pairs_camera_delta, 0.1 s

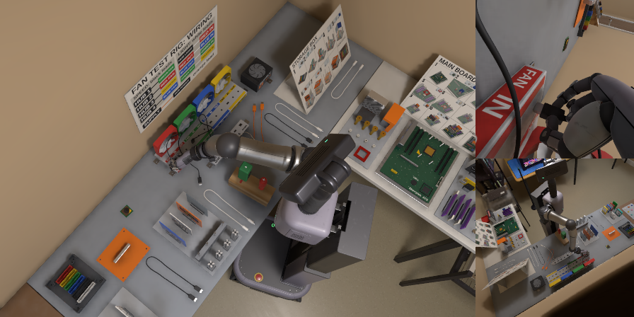R -279 6 1698, -71 -17 69, -55 74 -38, 2, tips 13 33 89, 15 56 93, 6 38 53, -8 36 46. Base. Camera 2443, 5 -36 -93

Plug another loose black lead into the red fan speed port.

position x=+1 y=+1 z=+2 rotation rx=+0.0 ry=+0.1 rz=+0.0 grip=-2 thumb thumb_x=+7 thumb_y=+26 thumb_z=-25 index index_x=+10 index_y=-36 index_z=-33 middle middle_x=+0 middle_y=+0 middle_z=+0 ring ring_x=+0 ring_y=+0 ring_z=+0 | base forward=+0 left=+0 turn_left=+0.0
